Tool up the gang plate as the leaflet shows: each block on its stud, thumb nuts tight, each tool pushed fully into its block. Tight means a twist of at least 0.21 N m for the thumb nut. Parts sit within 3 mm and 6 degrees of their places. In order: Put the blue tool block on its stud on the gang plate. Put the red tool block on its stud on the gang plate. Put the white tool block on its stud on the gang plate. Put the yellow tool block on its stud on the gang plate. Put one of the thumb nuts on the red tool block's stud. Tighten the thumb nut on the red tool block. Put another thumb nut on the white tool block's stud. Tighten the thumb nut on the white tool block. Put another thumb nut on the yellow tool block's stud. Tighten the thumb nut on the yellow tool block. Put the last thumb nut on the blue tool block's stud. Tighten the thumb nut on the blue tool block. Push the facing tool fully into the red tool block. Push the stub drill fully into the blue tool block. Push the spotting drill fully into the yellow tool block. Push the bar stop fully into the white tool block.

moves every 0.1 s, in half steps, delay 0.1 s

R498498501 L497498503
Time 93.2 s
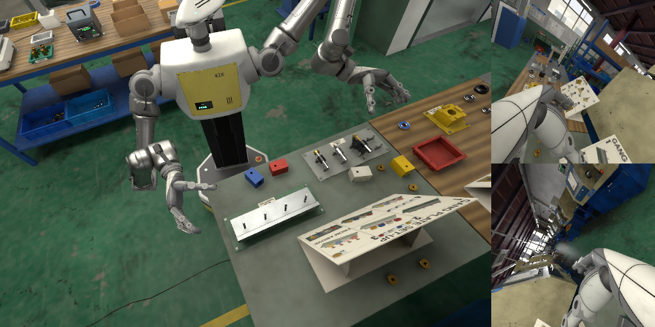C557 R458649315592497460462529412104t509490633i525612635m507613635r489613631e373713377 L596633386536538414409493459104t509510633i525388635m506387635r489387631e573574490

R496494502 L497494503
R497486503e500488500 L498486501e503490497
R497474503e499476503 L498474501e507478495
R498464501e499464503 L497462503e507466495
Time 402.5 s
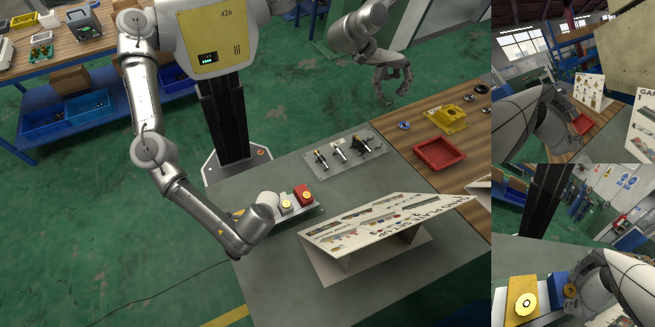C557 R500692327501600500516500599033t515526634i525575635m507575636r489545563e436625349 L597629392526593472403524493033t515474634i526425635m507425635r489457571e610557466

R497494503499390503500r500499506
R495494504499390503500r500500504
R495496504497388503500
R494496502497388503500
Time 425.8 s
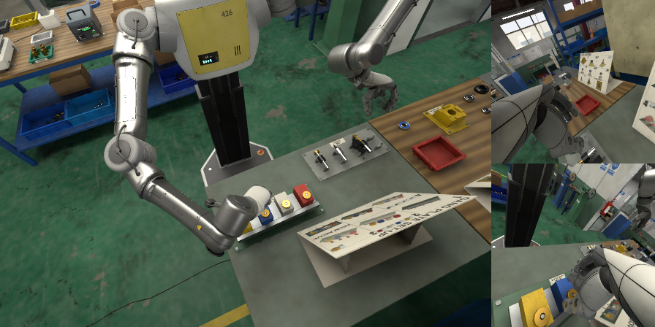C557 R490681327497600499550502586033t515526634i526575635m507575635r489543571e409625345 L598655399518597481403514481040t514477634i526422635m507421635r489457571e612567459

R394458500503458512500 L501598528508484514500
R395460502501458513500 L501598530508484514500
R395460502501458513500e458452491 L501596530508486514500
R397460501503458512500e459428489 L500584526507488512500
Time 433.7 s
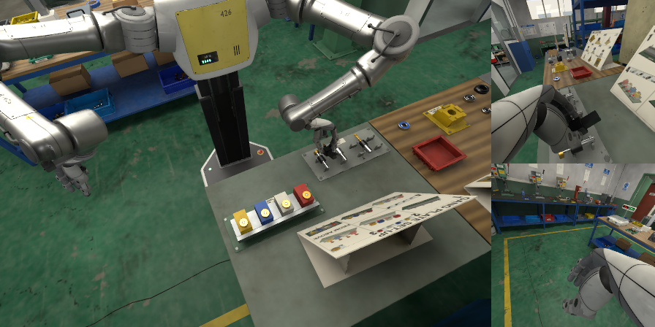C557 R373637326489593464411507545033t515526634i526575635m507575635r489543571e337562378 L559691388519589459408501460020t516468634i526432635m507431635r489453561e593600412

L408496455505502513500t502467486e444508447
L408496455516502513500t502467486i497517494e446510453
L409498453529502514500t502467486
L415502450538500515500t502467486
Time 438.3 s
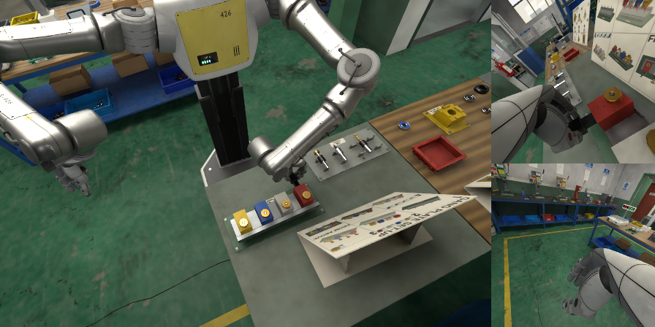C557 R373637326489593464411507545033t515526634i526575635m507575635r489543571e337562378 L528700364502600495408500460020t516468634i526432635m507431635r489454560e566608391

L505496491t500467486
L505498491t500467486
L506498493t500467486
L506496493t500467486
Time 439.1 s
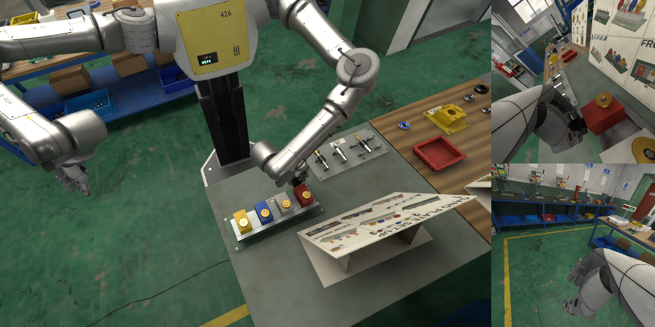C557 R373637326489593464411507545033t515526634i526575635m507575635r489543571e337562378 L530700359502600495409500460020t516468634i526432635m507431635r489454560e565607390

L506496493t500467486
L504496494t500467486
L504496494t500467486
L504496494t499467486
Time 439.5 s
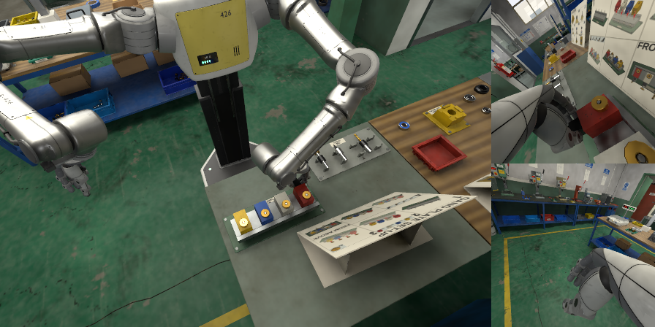C557 R373637326489593464411507545033t515526634i526575635m507575635r489543571e337562378 L530700358502600496409500460020t516468634i526432635m507431635r489454560e565607390

Lt499467486
Lt499467486
Lt499467486
Lt499467486
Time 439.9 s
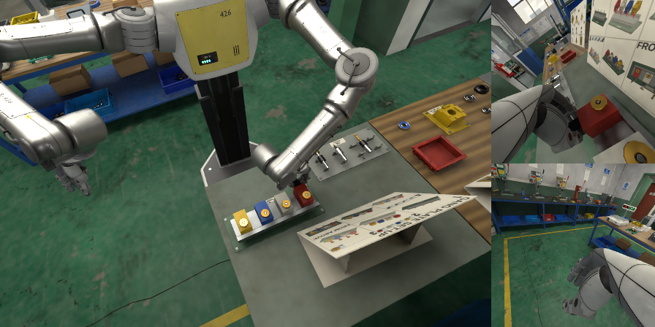C557 R373637327489593464411507545033t515526634i526575635m507575635r489543571e337562378 L531700358502600496408500460020t516468634i526432635m507431635r489454560e565607390

L501498502t499467486
Lt499467486
L503498501500500500500t499467486
Lt499467486
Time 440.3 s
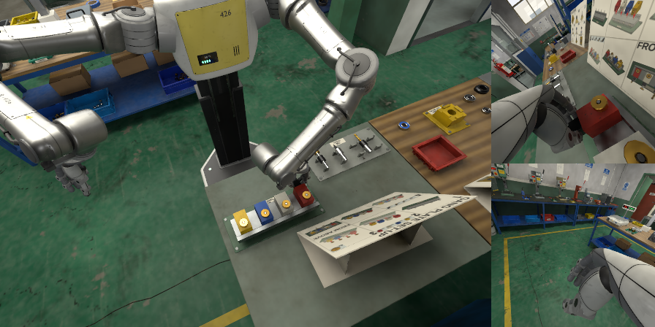C557 R373637326489593464411507545033t515526634i526575635m507575635r489543571e337562378 L530700358502600495408500460020t516467634i526432635m507431635r489454560e565607390

L501498502t499467486
Lt499467486
Lt499467486
Lt499467486
Lt499467486
Lt499467486
Lt499467486
Lt499467486
Lt498473490i498514495m499513495
L504498498t499489497i499505498m500505498
L505498496t500501500i500499500m501500500
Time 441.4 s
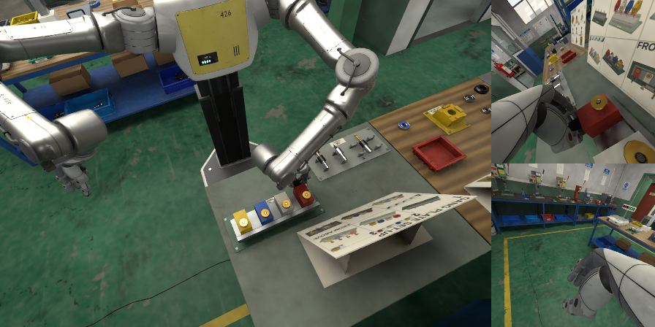C557 R373637327489593464411507545033t515526634i526575635m507575635r489543571e337562378 L531700358502600496408501460021t516468634i526431635m507431635r489454560e565607390

L505498496m500499500
Li500499500
Lt500500499i500499500m499499500
L502498499t500501500i501497500m500497500
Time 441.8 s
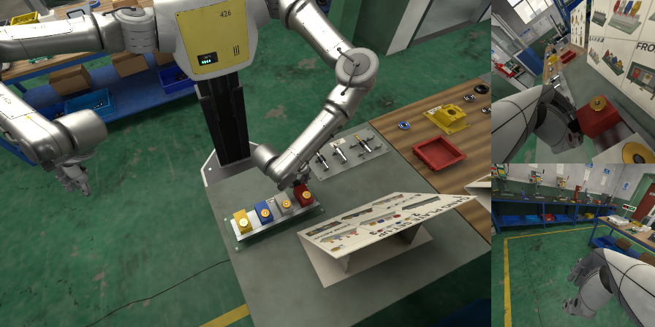C557 R373637327489593464411507545033t515526634i526575635m507575635r489543571e337562378 L531700357502600496409500460024t515470634i525430635m507430636r489454560e565607390

Lt499505499i501493500m500494499r500501503
Lt499504500i501492500m500496499r500502506
Li501492500m500498500r500503507
Lt500500501i501493501r500502507
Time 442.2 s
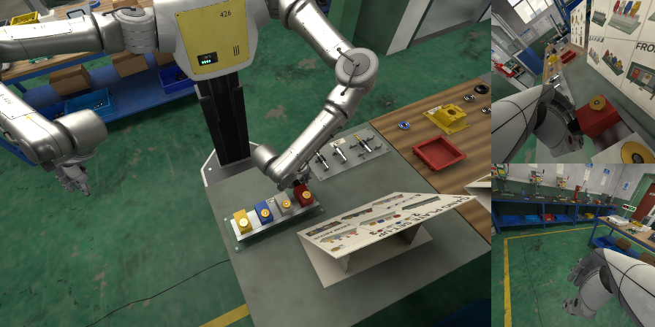C557 R373637327489593464411507545033t515526634i526575635m507575635r489543571e337562378 L530700357502600496409500460033t514475634i525426634m507425635r489456566e565607390

Li502494501
L503494503r500500503
L500488506i501500500
L497474510i499504500r500500501
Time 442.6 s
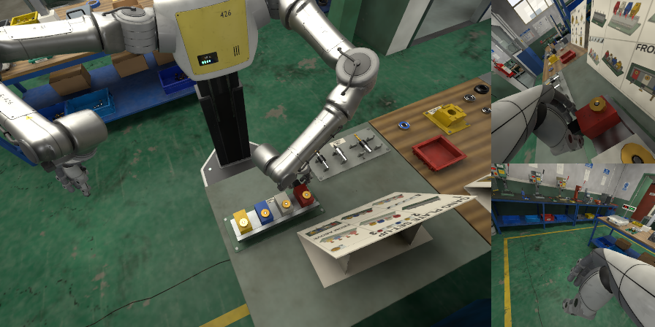C557 R373637326489593464411507545033t515526634i526575635m507575635r489543571e337562378 L531699357502600496409500460036t514474634i527420635m507425635r489457570e565607390

L499462513t500502500i499502500m500498500
L508456520495500498500i499502500
L520460528488500496500
L543476541478500494500
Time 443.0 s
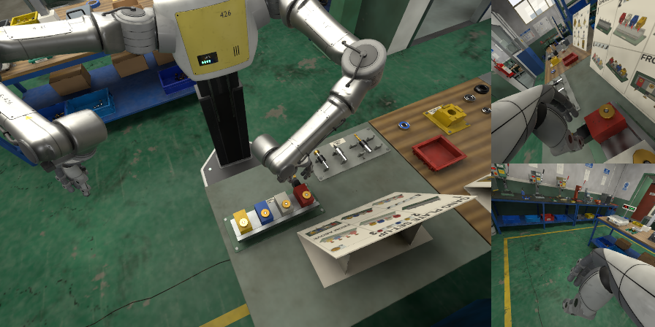C557 R373637326489593464411507545033t515526634i526575635m507575635r489543571e337562378 L532691360503600492408500460037t514476635i526423635m507423635r489457571e568602391

L567496553469500489500
L581508562464500486500
L585512565464500486500
L586514562473498487500
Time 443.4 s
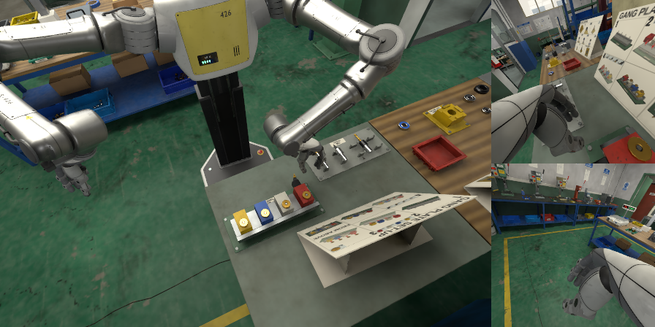C557 R373637327489593464411507545033t515526634i526575635m507575635r489543571e337562378 L546691370511595469408497460037t514476635i525423635m507423635r489457571e580598398

L588514561484498487500
L589512559495498487500
L588512557504496488500
L588512557508496488500
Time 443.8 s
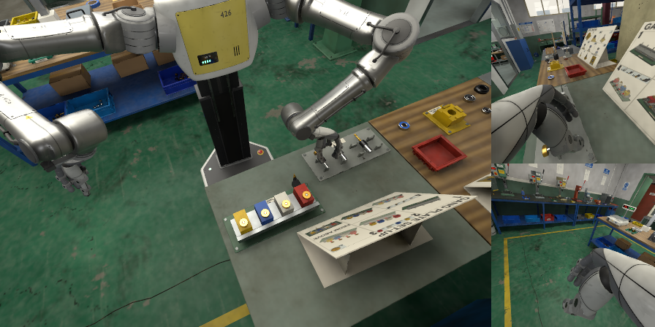C557 R373637327489593464411507545033t515526634i526575635m507575635r489543571e337562378 L565693381519590460408501460037t514476635i525423635m507423635r489457571e591597409

L589512559509496490500
L590512556513498495500
L592510555519498503500
L594508555525498514500
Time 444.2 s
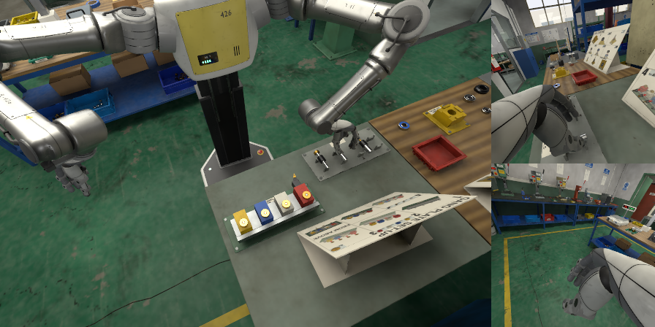C557 R373637326489593464411507545033t515526634i526575635m507575635r489543571e337562378 L587697395523593470409509459037t514476635i525423635m507423635r489457571e602593424

L593508553531500522500
L589508550532500526500e530458574
L584508546530500527500
L561504533524500521500
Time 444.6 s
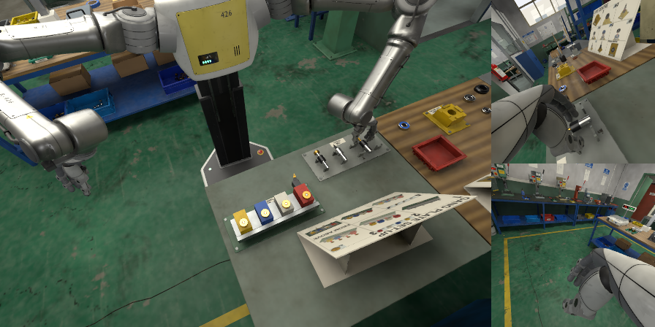C557 R373637327489593464411507545033t515526634i526575635m507575635r489543571e337563378 L603699405509599489409504460037t514476635i525423635m507423635r489457571e609585438

L541502522516500513500
L521502513509500507500
hold
hold
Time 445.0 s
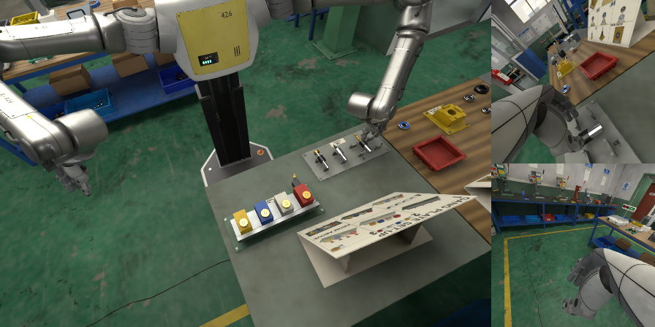C557 R373637327489593464411507545033t515526634i526575635m507575635r489543571e337563378 L611700409500600500408500460037t514476635i525423635m507423635r489457571e611583445

hold
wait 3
L498498501
hold
L498498501
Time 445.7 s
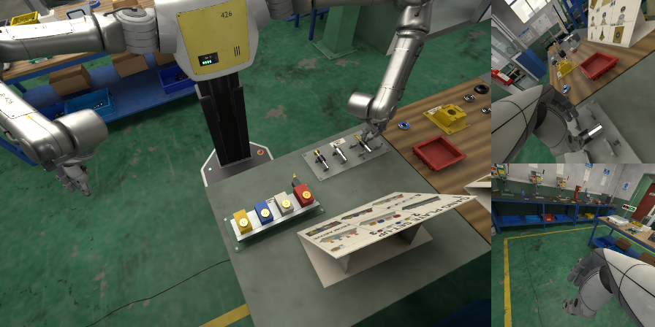C557 R373637327489593464411507545033t515526634i526575635m507575635r489543571e337563378 L611700409500600500408500460037t514476635i525423635m507423635r489457571e611583445

hold
hold
L500510500
L501524497
L502540495
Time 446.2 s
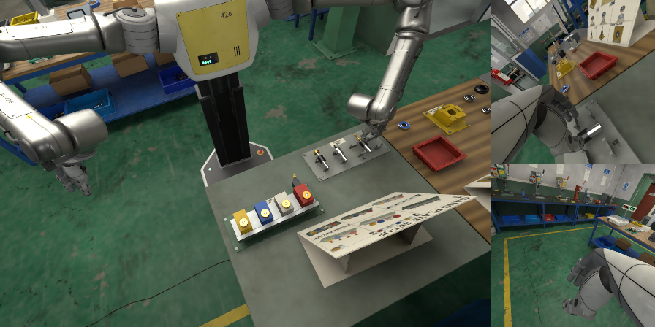C557 R373637327489593464411507545033t515526634i526575635m507575635r489543571e337563378 L611702409500600500408500460037t514476635i525423635m507423635r489457571e611583445

L502548495t500498500i500501500m500502500
L501548497
L498540501
L499526503
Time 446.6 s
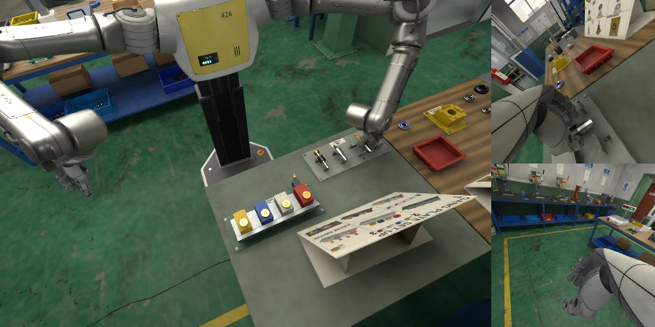C557 R373637326489593464411507545033t515526634i526575635m507575635r489543571e337563378 L611713407500600500408500460034t514474635i525424635m507424635r489457571e610592440

L499514503
L499504503
hold
hold
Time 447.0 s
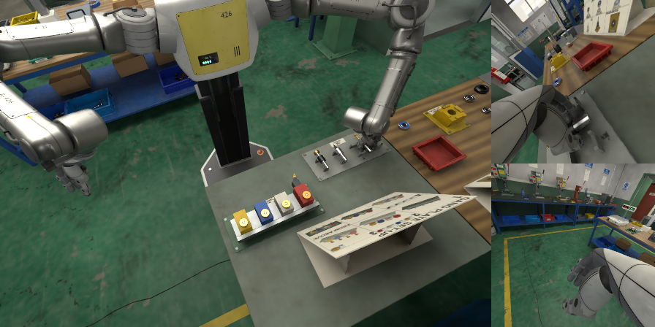C557 R373637327489593464411507545033t515526634i526575635m507575635r489543571e337563378 L611715408500600500408500460034t514474635i525424635m507424635r489457571e609593439

Lt500497500i500502500m500502500
Lt501494500i500505500m500505500
Li500505500m500505500
Lt501495500i500505500m500505500
Lt501495500i500505500m500502500
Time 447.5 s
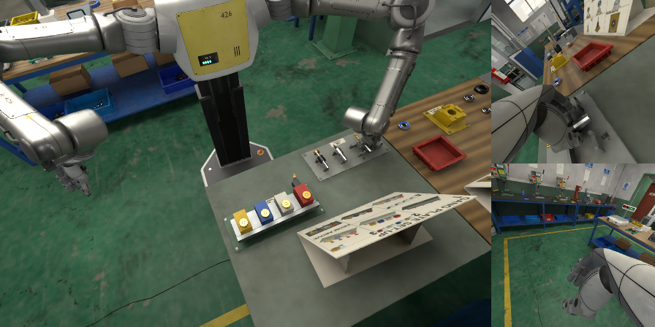C557 R373637327489593464411507545033t515526634i526575635m507575635r489543571e337563378 L611715408500600500408500460023t515469635i525429635m507429636r489457571e609593439

Lt500500499i500505500m500500499
Li500505500
Lt501495499i500501499m500503499
Lt501488498i499503499m500506499r500500498
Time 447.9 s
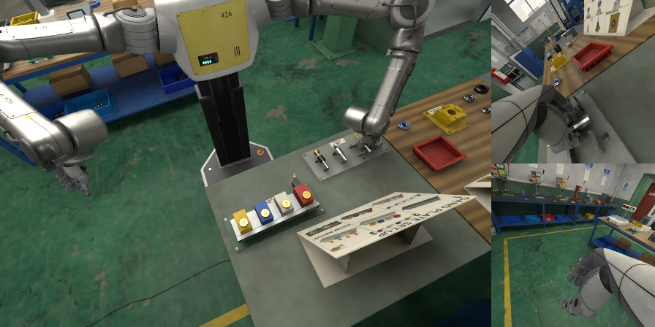C557 R373637327489593464411507545033t515526634i526575635m507575635r489543571e337563378 L611715408500600500408500460022t515470634i526433636m507429635r489457571e609593439

Lt502483496i499505498m500507498r500500497
Lt502483495i499507498m500508497r500500497
Lt501484496r500500497
L502498499t501485496m499508497r500500497
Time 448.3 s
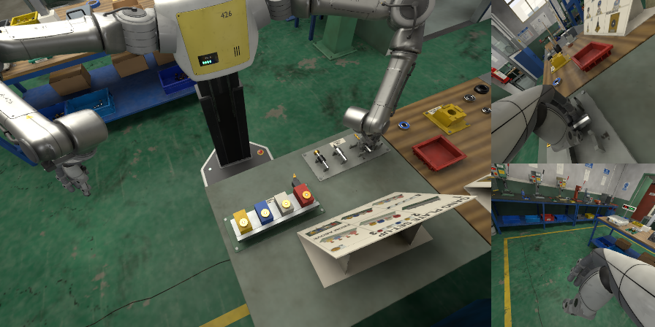C557 R373637327489593464411507545033t515526634i526575635m507575635r489543571e337563378 L611715408500600500408500460019t516466634i526433635m507430635r489457568e609593439

L503496497t501485496r500500497
L503496492t501485495r500499497
L504496490t501485495r500499497
L505496487t501485496r500499497
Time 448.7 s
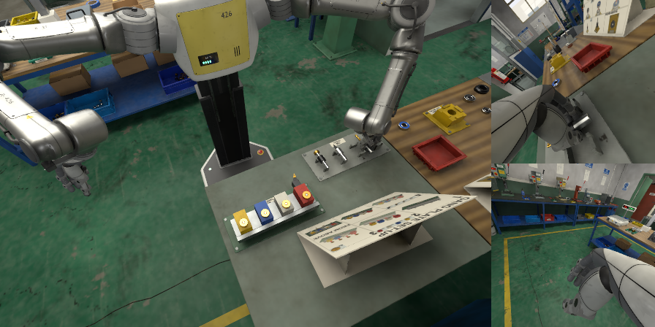C557 R373637327489593464411507545033t515526634i526575635m507575635r489543571e337563378 L612714406500600500408500460019t516467634i525433635m507430635r489456564e609593439

L505498487t501485496
L507500486t501485496i500506498r500499498
L507500486t501484495
Lt501484495r500498499
